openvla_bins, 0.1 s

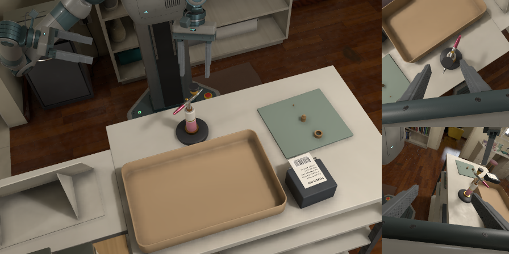R -353 -267 1536, 93 15 34, 18 62 -77, 128. L 13 -176 1431, 1 85 53, -98 -9 16, 70. Base. Camera 2189, -8 -60 -80

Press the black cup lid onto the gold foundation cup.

128 128 128 128 128 128 255 135 114 134 128 128 128 139 128 128 128
